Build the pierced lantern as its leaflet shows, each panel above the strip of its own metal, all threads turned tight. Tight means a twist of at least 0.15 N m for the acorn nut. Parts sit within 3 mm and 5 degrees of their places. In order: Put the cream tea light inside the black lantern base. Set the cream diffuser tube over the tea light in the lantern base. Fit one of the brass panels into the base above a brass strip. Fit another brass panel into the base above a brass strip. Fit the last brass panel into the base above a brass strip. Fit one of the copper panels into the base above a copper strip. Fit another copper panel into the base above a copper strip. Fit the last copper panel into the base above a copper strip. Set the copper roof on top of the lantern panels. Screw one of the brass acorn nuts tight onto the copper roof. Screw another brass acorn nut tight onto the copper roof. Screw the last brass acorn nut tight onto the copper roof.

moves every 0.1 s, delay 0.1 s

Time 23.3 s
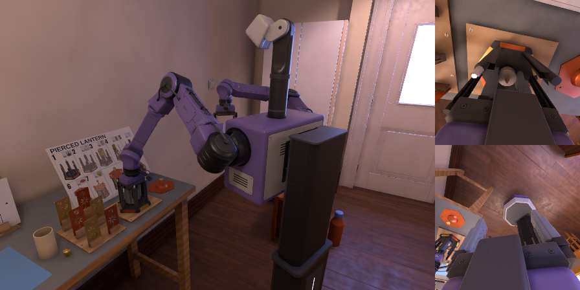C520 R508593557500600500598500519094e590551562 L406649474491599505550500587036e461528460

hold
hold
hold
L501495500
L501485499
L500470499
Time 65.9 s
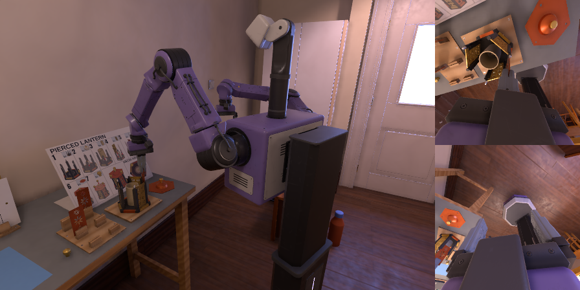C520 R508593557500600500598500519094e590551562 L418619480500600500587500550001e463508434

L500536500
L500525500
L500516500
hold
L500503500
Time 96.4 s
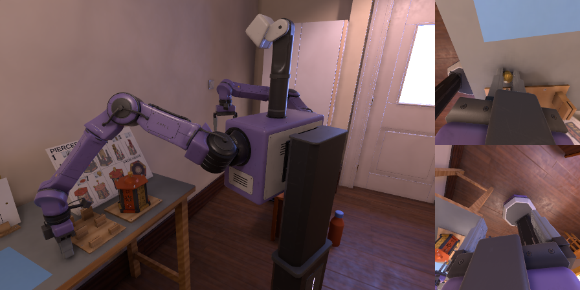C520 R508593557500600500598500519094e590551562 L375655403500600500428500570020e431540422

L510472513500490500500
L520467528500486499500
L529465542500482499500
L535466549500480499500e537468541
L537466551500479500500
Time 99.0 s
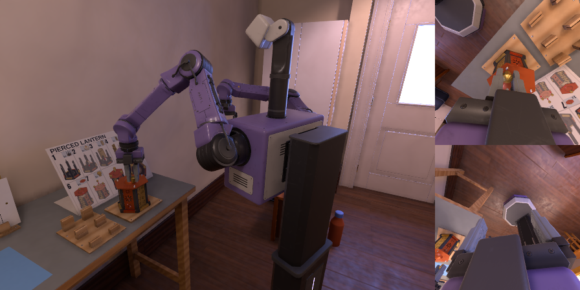C520 R508593557500600500598500519094e590551562 L414618461500600500401500489020e479511452

L500507500
L500507500
L500507500
L500506500
L500506499
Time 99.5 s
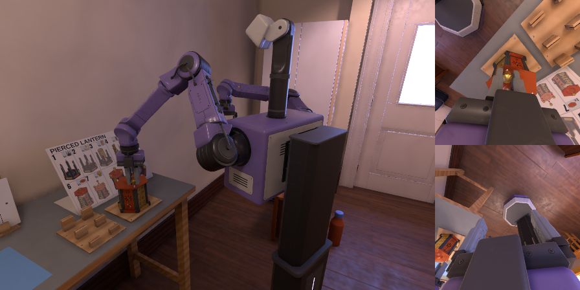C520 R508593557500600500598500519094e590551562 L414621461500600500401500490020e477512453

L500505500
L500504500
hold
hold
hold
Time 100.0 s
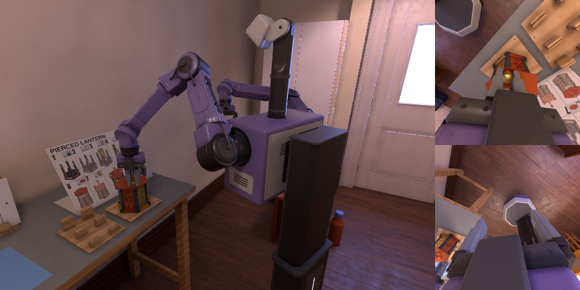C520 R508593557500600500598500519094e590551562 L414623461500600500401500489020e476512453

L500501500500522500500
L500501500500545500500
L500501500500562500500
L500501500500567500500
L500501500500568500500
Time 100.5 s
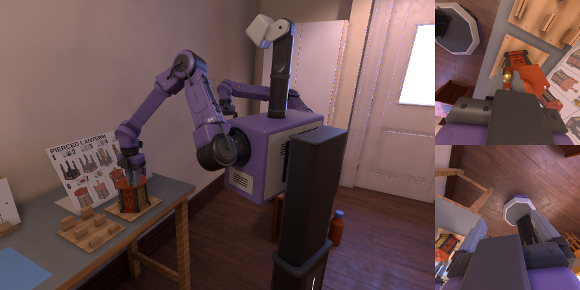C520 R508593557500600500598500519094e590551562 L414623461500600500408500538020e474511449

L500501500500569500500
L500501500500569499500
L500501500500569499500
L501501500500568499500
L501501500500568499500
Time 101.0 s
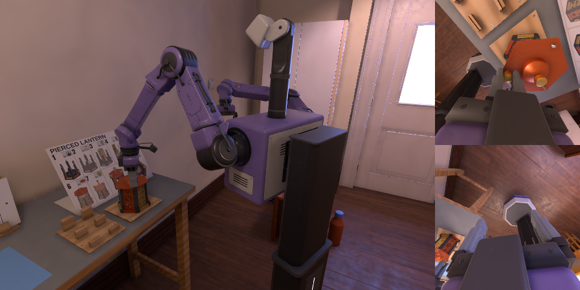C520 R508593557500600500598500519094e590551562 L414623461499600500484500599020e467507438

L501501500500568499500
L501501500500568499500
L501501500500568499500
L500501500500568499500
L500501500500569500500
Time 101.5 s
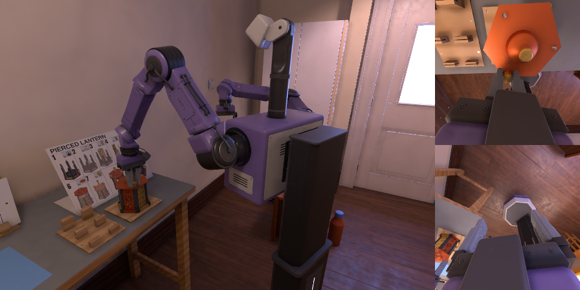C520 R508593557500600500598500519094e590551562 L414623461500600500575500566020e460507425

L500501499500569500500
L500501499500568500500
L500501499500568500500
L500501499500568500500
L500501499500568500500
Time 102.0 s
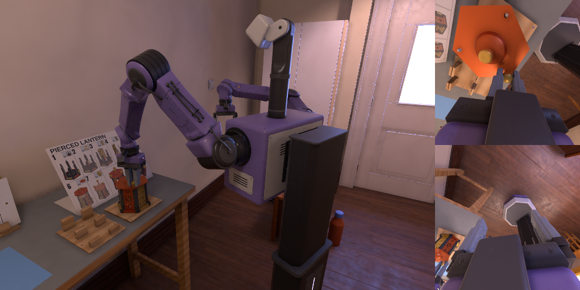C520 R508593558500600500598500519094e591551562 L414623461500600500596500471020e451512411

L500501500500568500500e478525467
L500501500500568500500
L500501500500568500500
L500501500500568499500
L500501500500568499500
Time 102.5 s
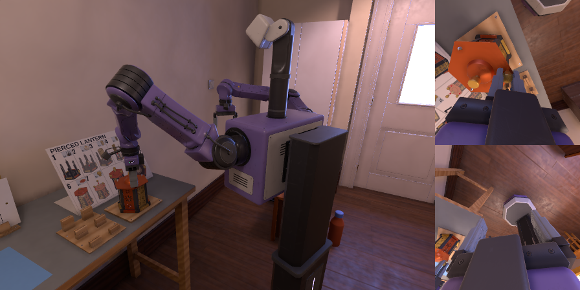C520 R508593557500600500598500519094e590551562 L414623461499600500526500403020e443521398

L500501500500568499500e484533476
L500501500500568500500
L500501500500568500500
L500501500500568500500
L500501500500569500500e489536484
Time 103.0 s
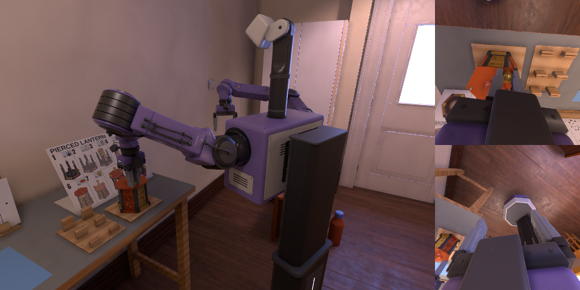C520 R508593557500600500598500519094e590551562 L414623461500600500432499426020e437534388

L500501501500569500500e488547481
L500501501500565499500e488553483
L500501501501545499500
L500501500501524499500
hold
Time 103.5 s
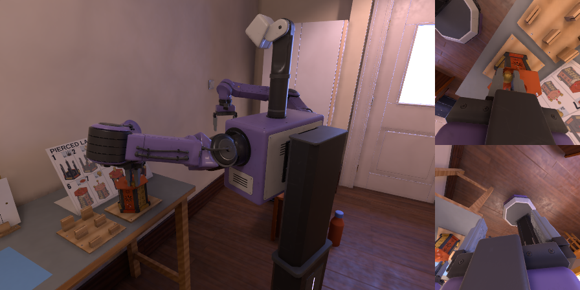C520 R508593557500600500598500519094e590551562 L414623461499600499400499502020e433551381

hold
hold
hold
L500501501500476500510
L500501501500453500509e501493501
L500501501500436500500
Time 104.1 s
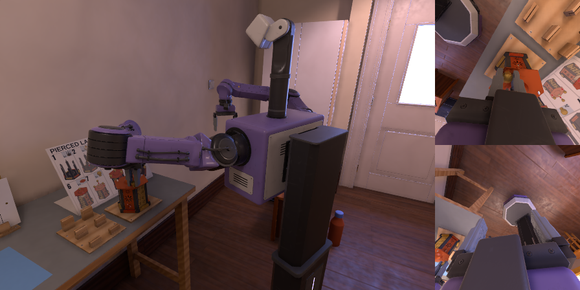C520 R508593557500600500598500519094e590551562 L414623461499600500400499504022e433553381

L500500500500431500500
L500499500500430500500
L501500499500429500500e504481504
L501500499500430500500
L500500500500430500500
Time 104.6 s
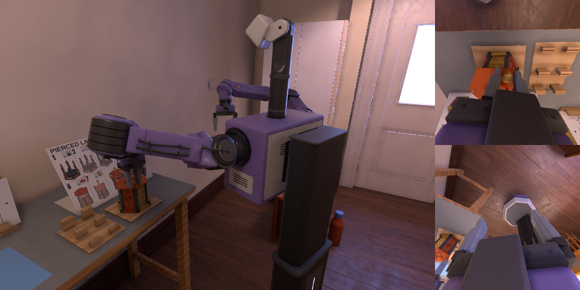C520 R508593557500600500598500519094e590551562 L414624461500600500434499425029e434546383

L500499500500430500500e507474510
L500499500500429500500
L500499500500429500500e509473514
L500500500500430500500
L500500500500430500500e512471519
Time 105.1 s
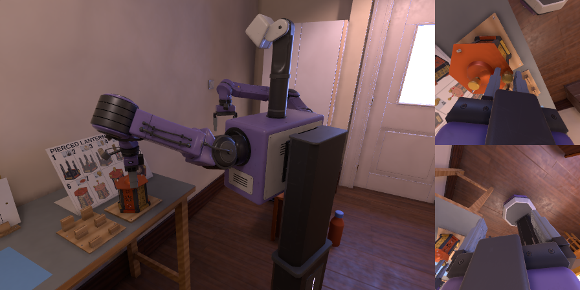C520 R508593557500600500598500519094e590551562 L414623461500600500541500409029e437535388

L500500500500430500500
L500499500500430500500e515470523
L500499500500430500500
L500499500500430500500e517473527
L500500500500430500500
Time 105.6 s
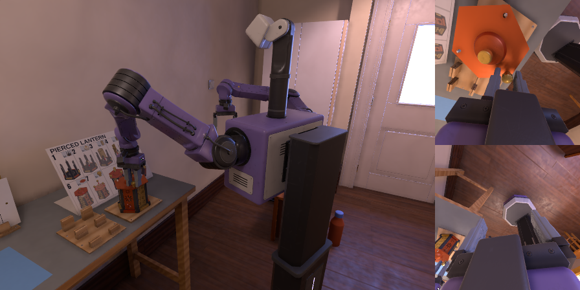C520 R508593557500600500598500519094e590551562 L414623461500600500599500489029e443522397

L500500500500430500500
L500499500500430500500e521479532
L500499500500430500500
L500499499500430500500
L500500499500430500500e521487533
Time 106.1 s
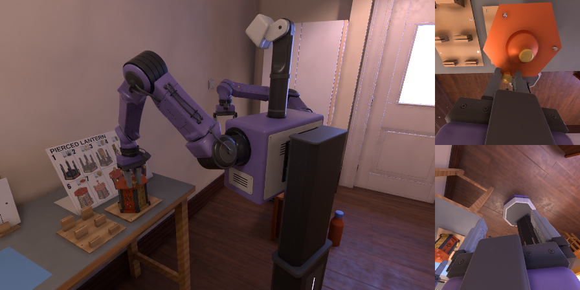C520 R508593557500600500598500519094e590551562 L414623461500600500559500581029e451512411

L500500500500430500500
L500500500500430500500
L500500500500430500500
L500499500500430500500e519496530
L500500500500430500500
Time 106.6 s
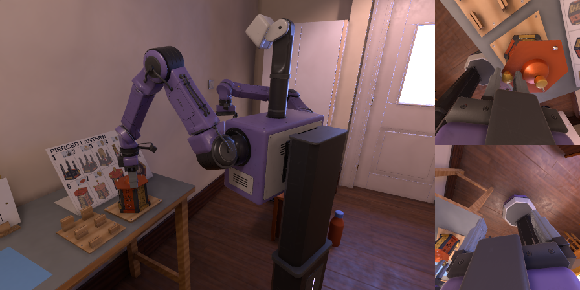C520 R508593557500600500598500519094e590551562 L414623461500600500460500592029e460507426

L500499500500430500500
L500500500500430500500
L500500500500430501500
L500500500500434501500
L500500500500453501500
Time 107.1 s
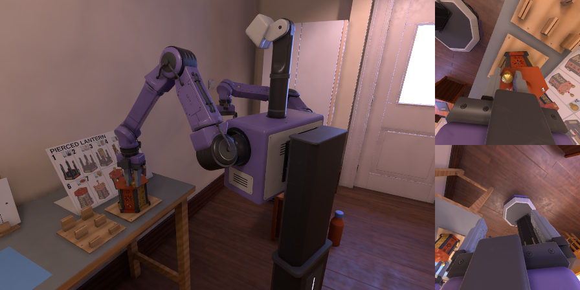C520 R508593557500600500598500519094e590551562 L414623461500600500402500522029e468508439

hold
L500500500500492500500
hold
hold
hold
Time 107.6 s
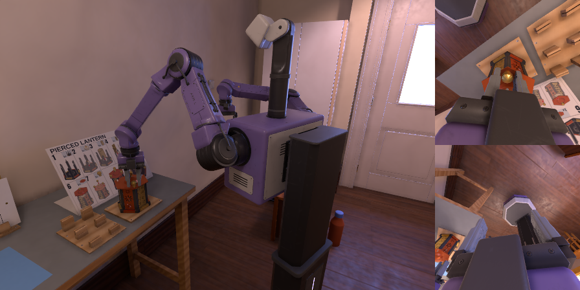C520 R508593557500600500598500519094e590551562 L414623461499600500405499470029e471509445

L500499500500524500471e492497487
L500500500500547500500
L500500500500564500500
L500500500500569499500
L500500500500570499500
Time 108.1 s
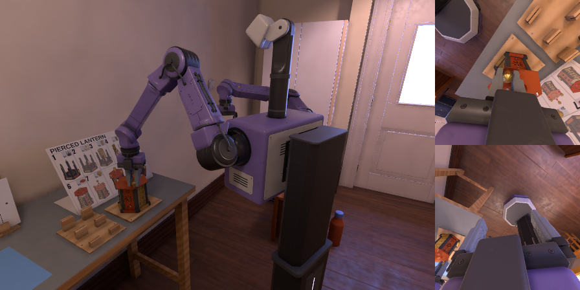C520 R508593558500600500598500519094e590551562 L414623461499600500401499512020e468508439

L500500500500570499500
L500500500500570499500e477501464
L500500500500570499500
L500500500500570499500
L500500500500570499500
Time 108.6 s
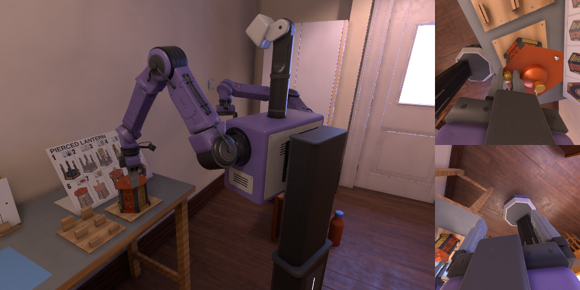C520 R508593557500600500598500519094e590551562 L414623461499600500460500592020e460507426

L500500500500570499500
L500500500500570499500e477514464
L500500500500570499500
L500500500500570500500
L500500500501570500500e478523465
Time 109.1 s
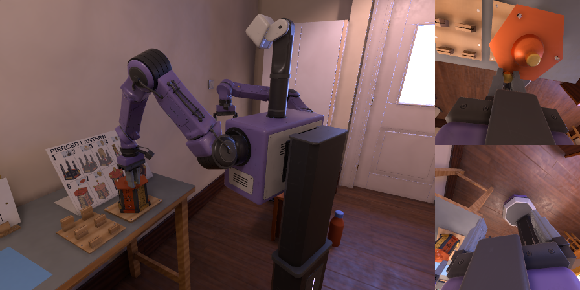C520 R508593557500600500598500519094e591551562 L414623461500600500550500586020e451512411

L500500500501570500500
L500500500500570499500
L500500501500570499500e480530470
L500500501500570499500
L500500501501570499500
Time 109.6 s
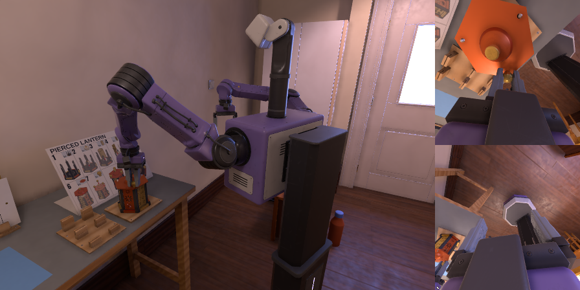C520 R508593557500600500598500519094e591551562 L414623461500600499600500500020e443522398

L500500501501570499500e485533476
L500500501501570499500
L500500500500570500500e488533481
L500500500500570500500
L500500500500570500500
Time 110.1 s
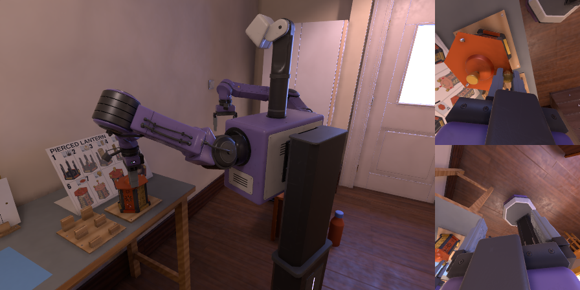C520 R508593557500600500598500519094e590551562 L414623461500600500551499414020e437535388

L500500500500571500500e493528488
L500500500500571500500
L500500500500571500500
L500500500500570499500
L500500500500570499500
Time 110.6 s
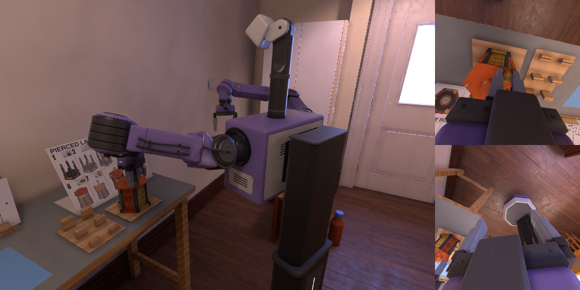C520 R508593557500600500598500519094e591551562 L414623461499600499442499419020e434547383

L500500500500570499500
L500500500500566500500
L500500500501547500500
L500500500501525500500
hold
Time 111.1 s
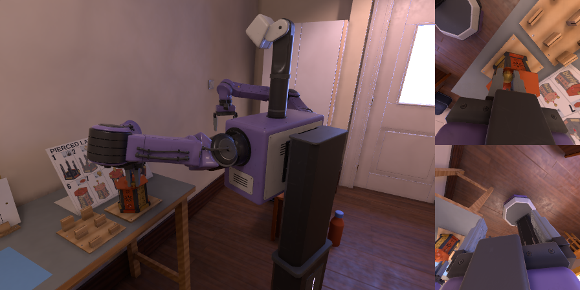C520 R508593557500600500598500519094e590551562 L414623461499600500400499501020e433553381

L500500500500502500500
hold
hold
L500500500500477500510e500499501
L500500500500454500509
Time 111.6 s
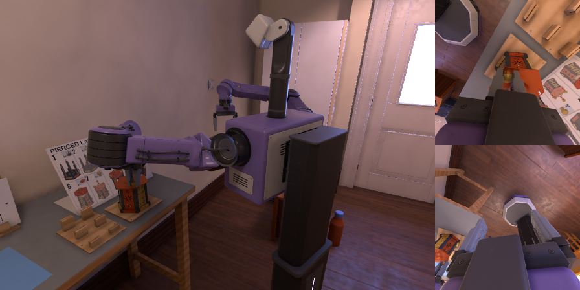C520 R508593557500600500598500519094e590551562 L414623461499600500400499509020e433553380

L500500500500436499500
L500500500500431500500
L500499500500430500500e502485505
L501499500500429500500
L501500500500429500500
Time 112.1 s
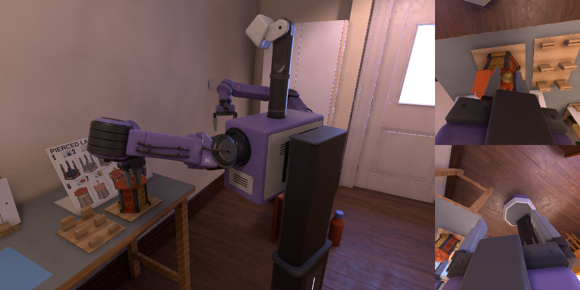C520 R508593557500600500598500519094e590551562 L414624461499600500426500433029e434549382

L500500499500430500500
L500500499500430500500e507474511
L500499500500430500500
L500499500500429500500e509472514
L500499500500429500500
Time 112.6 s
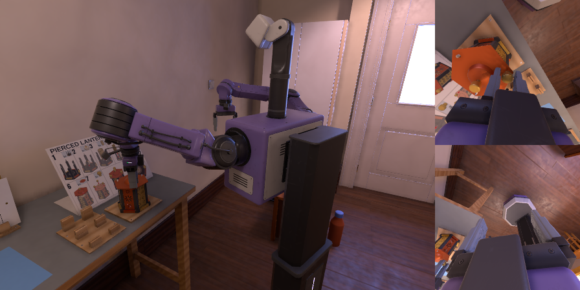C520 R508593557500600500598500519094e590551562 L414624461500600500531500405029e436539386

L500500500500430500500e511471518
L500500500500430500500
L500500500500430500500e514471523
L500499500500430500500
L500499500500430500500
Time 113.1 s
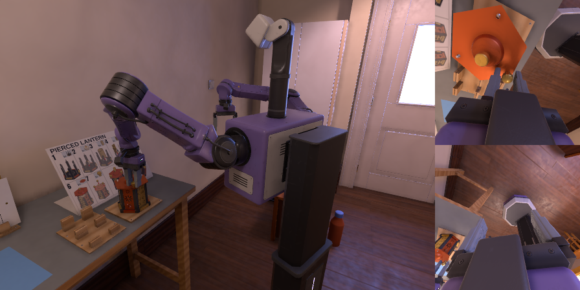C520 R508593557500600500598500519094e590551562 L414624461500600500595500469029e441526394

L500499500500430500500e518474528
L500500500500430500500
L500500500500430500500
L500500499500430500500
L500499500500430500500e521484532
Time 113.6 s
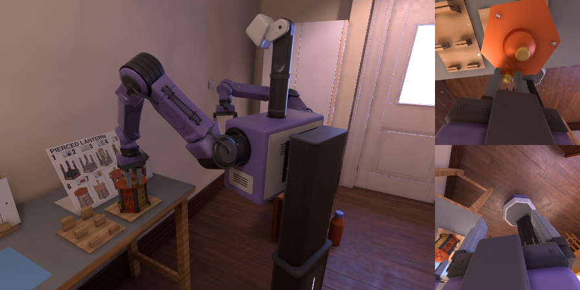C520 R508593557500600500598500519094e590551562 L414624461500600500567500574029e449514407

L500499500501430500500
L500499500501430500500
L500500499500430500500
L500500500500430500500e520493533
L500500500500430500500
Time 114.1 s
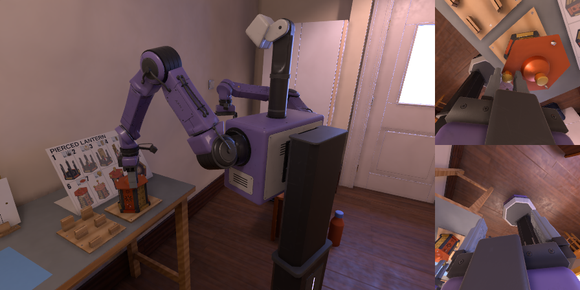C520 R508593557500600500598500519094e590551562 L414623461500600500470500595029e458508422

L500500500500430500500
L500500500500430500500
L500500500500430500500e519502530
L500500500500430500500
L500500500500434500500
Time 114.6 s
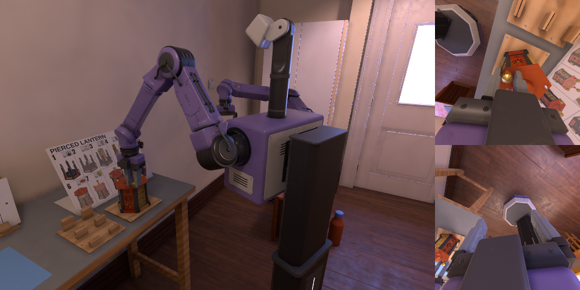C520 R508593557500600500598500519094e590551562 L414623461500600500402500522029e466507436

L500500500500453500500
hold
hold
hold
hold
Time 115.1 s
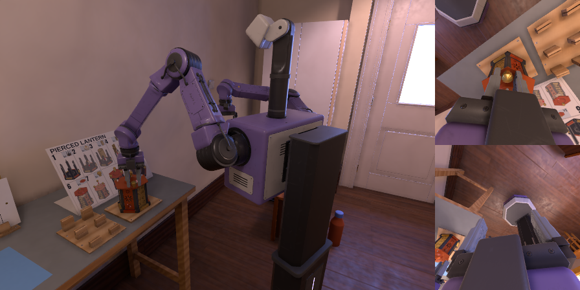C520 R508593557500600500598500519094e590551562 L414624461500600500404500471029e470509443

hold
L500499500500523500471
L500500500500546500500
L500500500500564500500e483495472
L500500500500569500500
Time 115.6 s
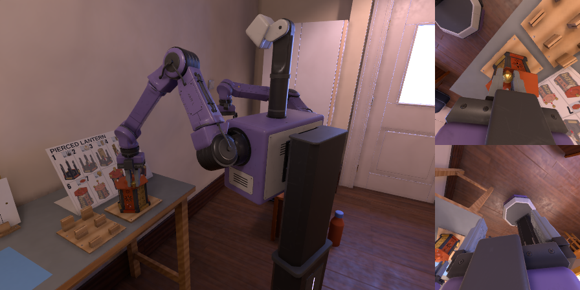C520 R508593558500600500598500519094e590551562 L414624461500600500400500502020e469508441

L500500500500570500500
L500500500501570500500
L500500500501570499500e478502465
L500500500501570499500
L500500500500570499500
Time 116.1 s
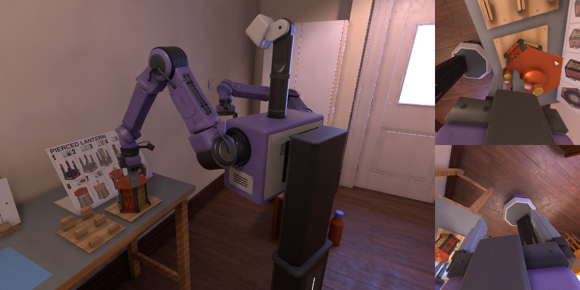C520 R508593558500600500598500519094e590551562 L414624461500600500451500587020e461507428

L500500500500570500500e477509464
L500500500500570500500
L500500500500570499500
L500500500500570499500
L500500500500570499500e478521465
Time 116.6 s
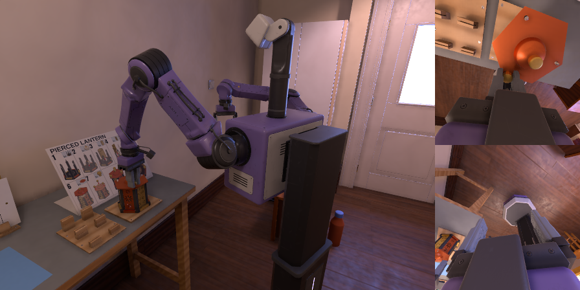C520 R508593557500600500598500519094e591551562 L414624461500600500550500586020e452511413

L500500500501570500500
L500500500501570500500
L500500500501570499500e480528468
L500500500500570499500
L500500500500570499500e481533472
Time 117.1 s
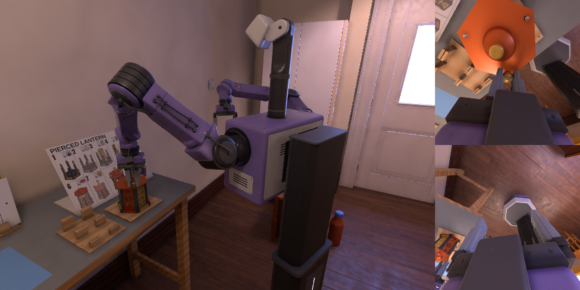C520 R508593557500600500598500519094e590551562 L414624461500600500599500511020e444520399

L500500500500570500500
L500500500500570500500e485534477
L500500500500570499500
L500500501500570499500
L500500501500570499500e490531485
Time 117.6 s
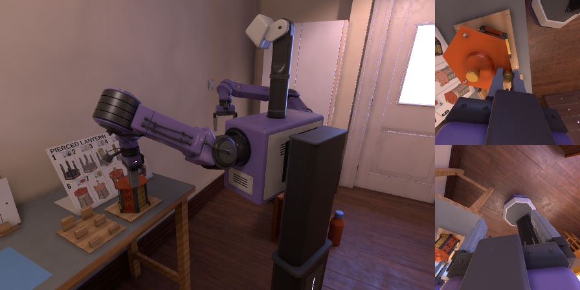C520 R508593557500600500598500519094e590551562 L414624461500600499551499414020e437534389

L500500501500571500500
L500500500501571500500
L500500500501570500500
L500500500501570500500
L500500501500570500500e496521493
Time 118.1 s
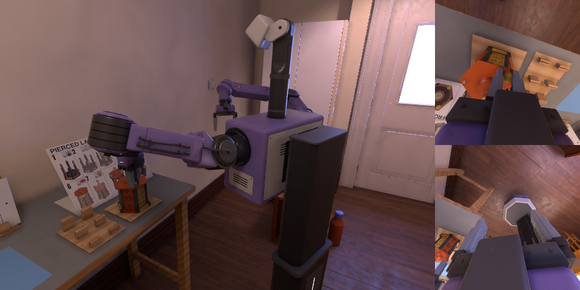C520 R508593558500600500598500519094e590551562 L414624461499600499451499413020e434545383

L500500501500570499500
L500500501500570499500
L500500501500567499500
L500500500501548500500
hold
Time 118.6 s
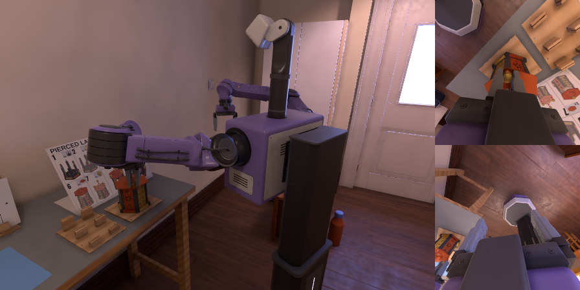C520 R508593557500600500598500519094e590551562 L414624461499600499400499495020e433553381

hold
hold
hold
L500500500500477500510
L500500500500454500509
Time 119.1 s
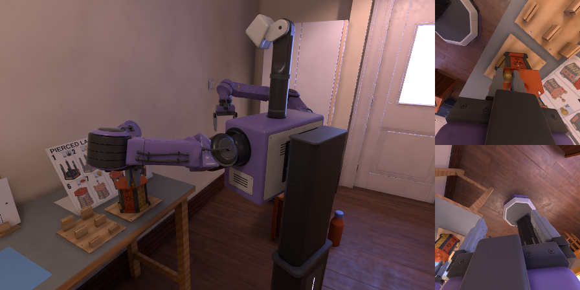C520 R508593557500600500598500519094e590551562 L414624461499600500400499509020e433554380

L500500501500436499500
L501500500500431499500e501487506
L500499500500430500500
L501500500500430500500
L500499500500430500500
